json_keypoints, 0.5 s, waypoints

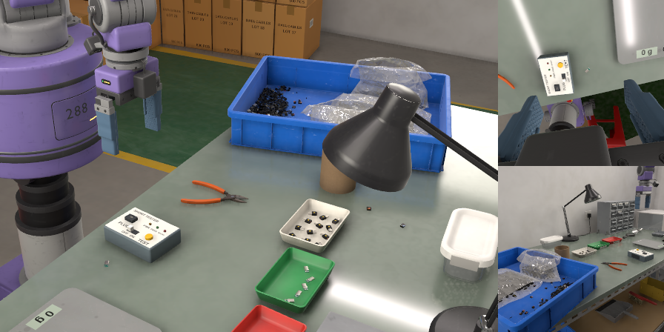R 506 -198 303, 0 0 -100, 0 -100 0, 94. Base. Camera 1186 -918 798, -46 74 -49, 84 54 2
{"arm": {"points": [505.6, -197.9, 422.6, 505.5, -141.0, 302.5, 505.5, -255.0, 302.6]}, "base": [0.0, 0.0, 0.000]}

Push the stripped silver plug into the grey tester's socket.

{"arm": {"points": [493.8, -199.9, 394.1, 491.5, -143.4, 273.9, 495.6, -257.3, 274.3]}}
